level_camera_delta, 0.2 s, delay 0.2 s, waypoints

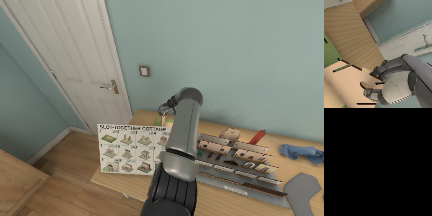R 8 575 606, -1 99 15, -98 -3 19, 18, tips 13 24 105, 20 55 106, 5 54 105, -9 34 55. Base. Head -75 40. Camera 712, 0 64 76, 100 0 0

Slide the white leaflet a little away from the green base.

R502445497495507498500t500500500i500500500m500500500r500500500 B500500501 E501500
